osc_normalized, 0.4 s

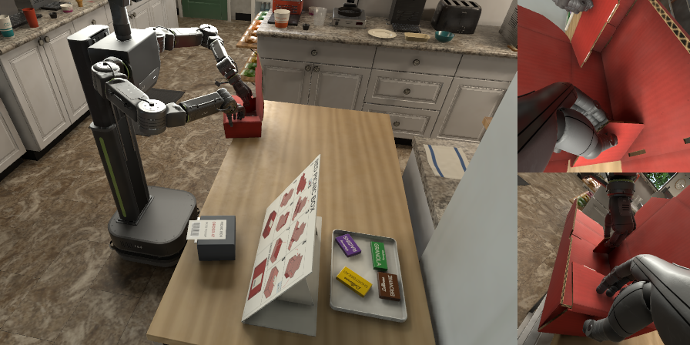R 511 -38 964, 2 14 -99, 14 98 14, 37, tips 13 15 105, 18 62 106, 3 68 105, -10 64 102, -23 68 92. L 523 181 932, 33 26 -91, -63 78 -1, 0, tips 13 -32 104, 19 -42 104, 7 -41 104, -9 -36 47, -18 -35 42. Base. Camera 847 -1320 1757, -13 76 -63, 98 19 3

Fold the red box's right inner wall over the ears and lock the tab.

[0.066, 0.027, 0.000, 0.078, 0.004, 0.369, 0.31, -0.001, -0.014, 0.001, -0.004, -0.011, 0.003, 0.003, -0.029, 0.002, 0.000, -0.012, 0.001, 0.000, -0.030, 0.000, 0.000, 0.000, 0.000, 0.000, 0.000, 0.000, 1.00, 0.000, 0.000, 0.000, 0.000, 0.000, 0.000, 0.000, 0.000, 0.000, 0.000, 0.000, 0.000, 0.000, 0.000, 0.000, 0.000, 0.000, 0.000]
